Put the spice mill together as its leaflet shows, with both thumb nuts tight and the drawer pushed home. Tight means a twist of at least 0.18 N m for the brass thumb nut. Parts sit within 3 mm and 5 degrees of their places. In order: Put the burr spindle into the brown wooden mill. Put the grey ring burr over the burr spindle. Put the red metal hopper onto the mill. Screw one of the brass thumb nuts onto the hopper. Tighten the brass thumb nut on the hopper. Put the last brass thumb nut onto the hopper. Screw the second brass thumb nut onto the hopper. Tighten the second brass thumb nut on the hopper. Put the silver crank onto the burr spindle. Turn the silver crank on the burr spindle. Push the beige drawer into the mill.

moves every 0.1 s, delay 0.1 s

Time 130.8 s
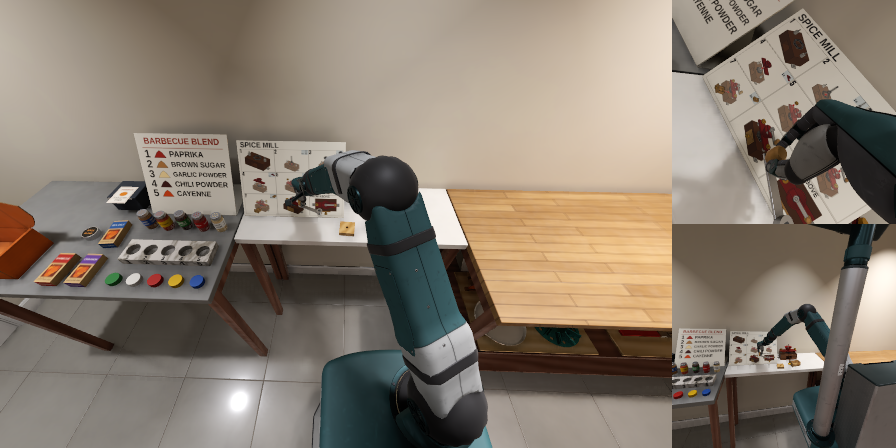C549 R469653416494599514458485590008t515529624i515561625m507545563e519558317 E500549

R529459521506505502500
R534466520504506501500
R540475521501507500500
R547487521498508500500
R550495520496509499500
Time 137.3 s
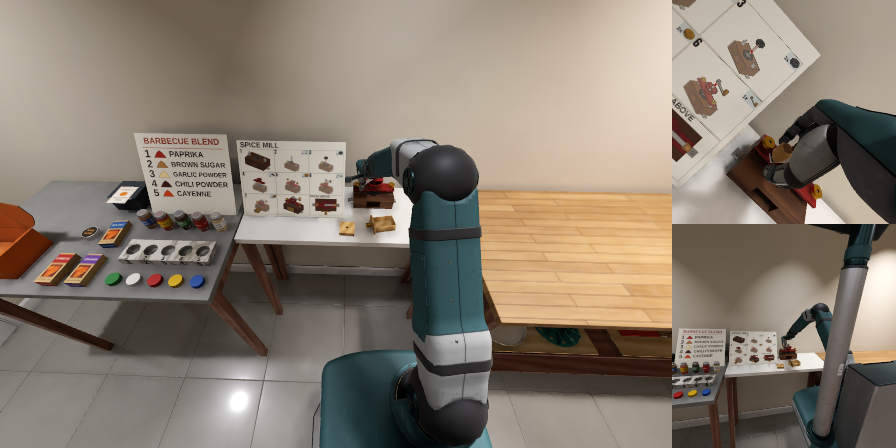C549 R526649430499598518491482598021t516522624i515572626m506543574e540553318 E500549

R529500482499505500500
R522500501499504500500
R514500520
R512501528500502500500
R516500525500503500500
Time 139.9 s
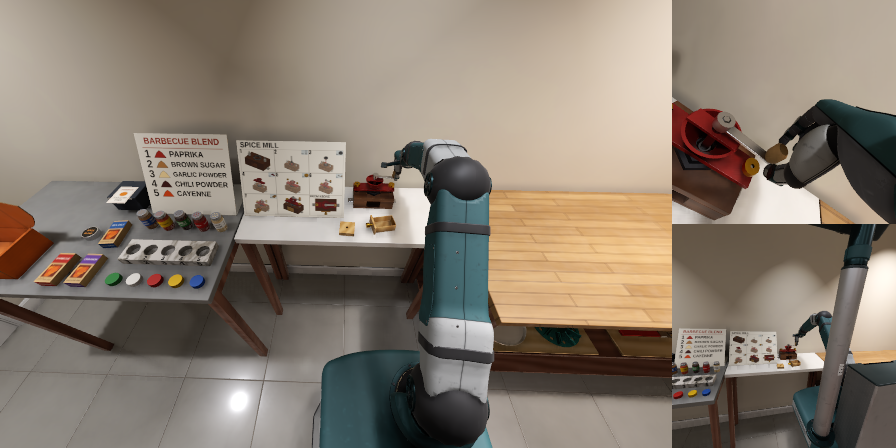C549 R561649447502599517510483598020t515523624i515572626m506543574e552566330 E500549

R499499495
hold
hold
R500500503
R500500505
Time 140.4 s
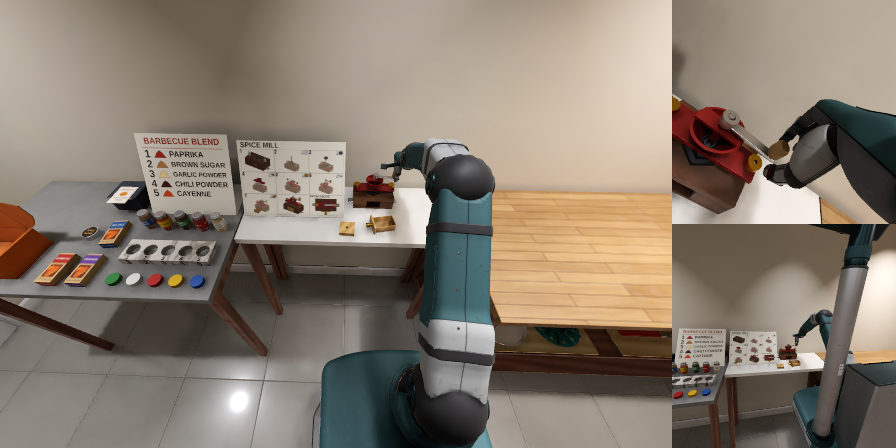C549 R561649446502599517510483598020t515523624i515572626m506543574e552565329 E500549

hold
hold
hold
R500488501500501501500i500499500
R501477503499504504500t500504499i500495499m500501499
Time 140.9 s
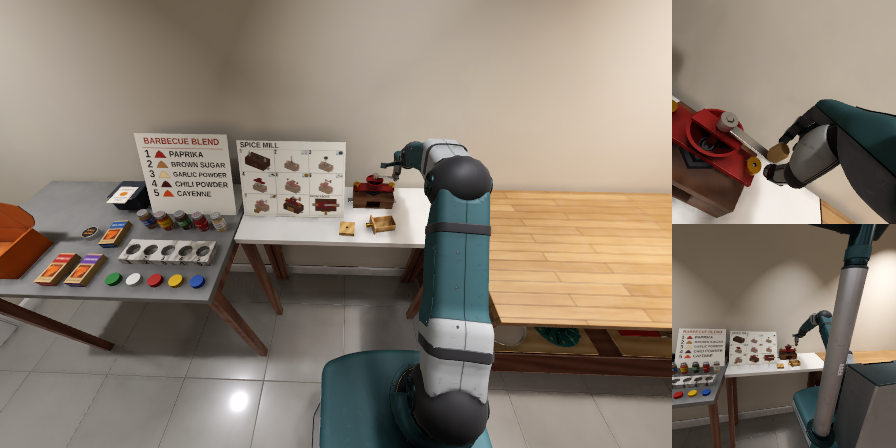C549 R561649447502599517510483598020t515523624i515572626m506543574e552566329 E500549

R501467502498510510500t500503500i500496500m500501500
R501468499496516515500t500505499i500495499m500500499
R500474494495519519500t500500501i499500500m500500501
R497482489494521520500t500503499i500496499m500500499
R495490485494522520500t500498500i500501500m500500501
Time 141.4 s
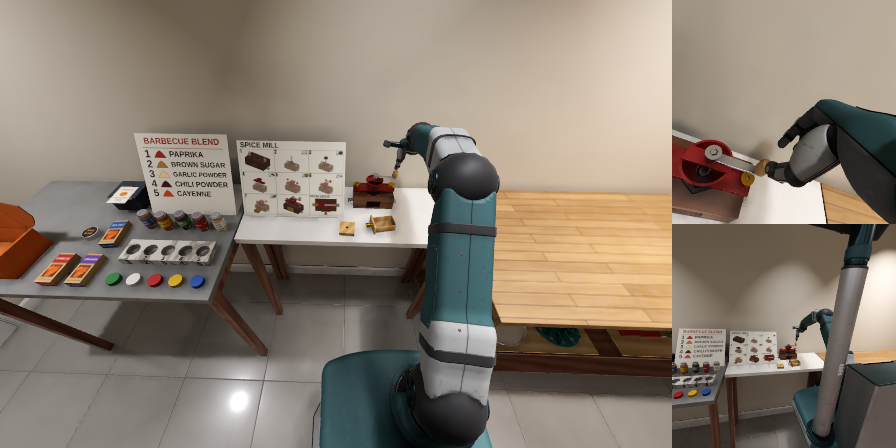C549 R560635446483598513536494593014t516526624i515567625m506543574e552562326 E500549

R494494484494522519500t500499500
R494497482494523518500i500502501m500500501
R493498481494523518500
R492499480493524517500
R492500480493524517500
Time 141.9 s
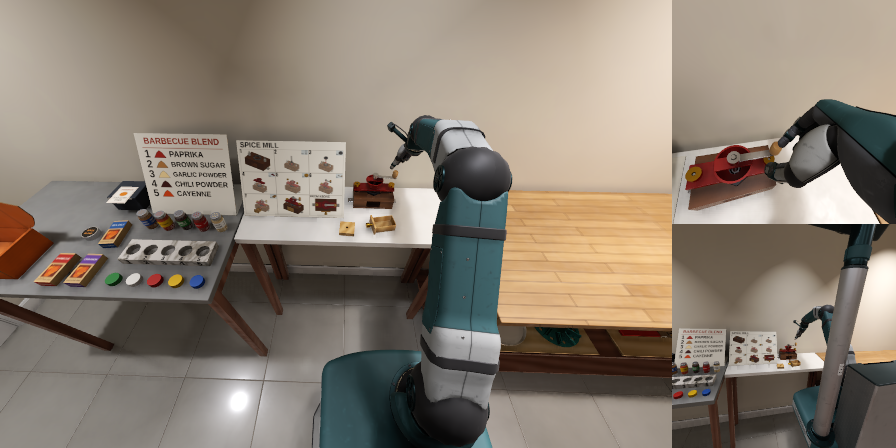C549 R555632437457589516568520571016t515525624i515568626m506543574e551556321 E500549

R491501480493524516500
R491501479493525515500
R490500479493525515500
R490501479492526514500
R490503479492526513500
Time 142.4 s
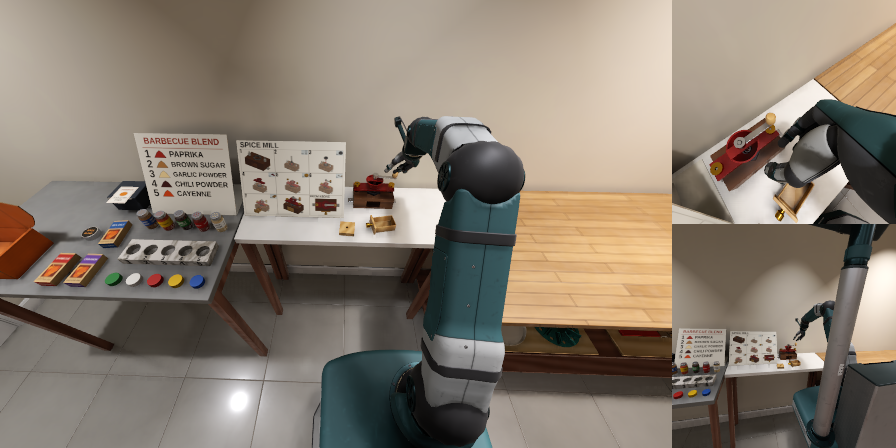C549 R550631427443577529582548533016t515525624i516568626m506543574e549551315 E500549

R490505479492526512500
R489507478492526511500
R488509478492526510500
R488513478491527510500
R488518479491528509500
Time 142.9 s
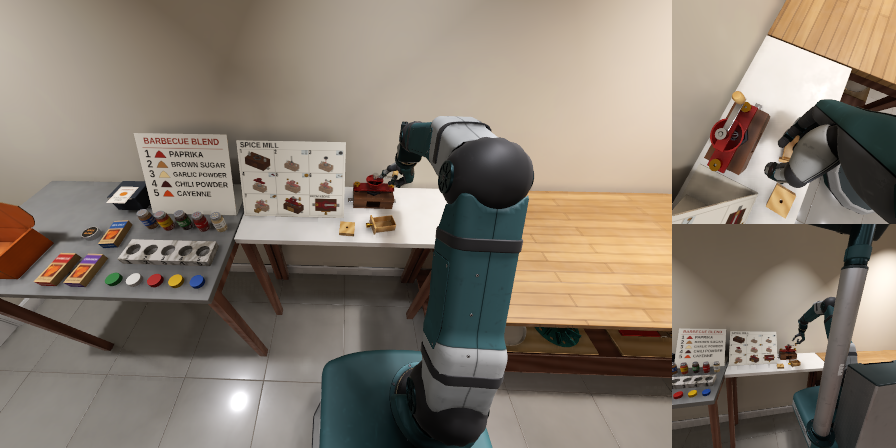C549 R545635417446570546574566487016t515525624i516568626m506543574e547547311 E500549

R488525480491528508500
R488532480491527506500
R489539481491527505500
R489542483491526504500
R490541484492523503500
